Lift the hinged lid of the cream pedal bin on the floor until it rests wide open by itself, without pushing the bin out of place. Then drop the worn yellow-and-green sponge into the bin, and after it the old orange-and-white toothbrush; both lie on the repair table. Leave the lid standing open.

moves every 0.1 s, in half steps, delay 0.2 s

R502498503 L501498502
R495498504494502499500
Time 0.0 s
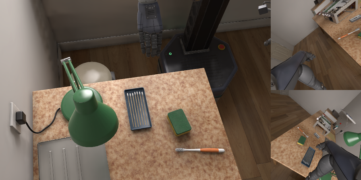C563 R519689396500600500518500402096t515488623i521606624m504606625r487607622l472604602e494691473 L630704392499600500474500597096t515512623i521394624m504394625r487393622l472396602e697678432

R484500505489506498500
R470502507482512496500
R459504509476518495500
R453506511472520496500e497572522 L502500503e500500500
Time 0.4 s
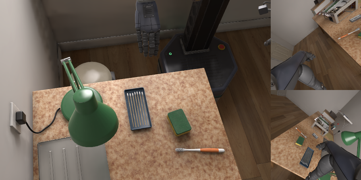C563 R515689396502600492513492401096t515488623i521606624m504606625r487607622l472604602e494696477 L630703392500600500474500597096t515512623i521394624m504394625r487393622l472396602e697678432

R450506510471520495500e501592504 L502500503
R452508509471522495500e507594490
R453510508471522495500e514596489
R454512510472522493500e521590484
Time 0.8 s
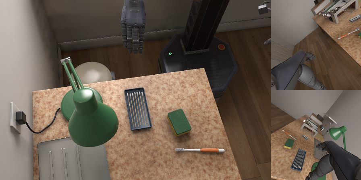C563 R504691397502595470496470405096t515488623i521606624m504606625r487607622l472604602e494714479 L630704392500600500474500597096t515512623i521394624m504394625r487393622l472396602e697678432

R453512511472524493500e527588479
R454514510474524495500e532586473
R456516508474522495500e539580468
R457518510474524492500e544576469
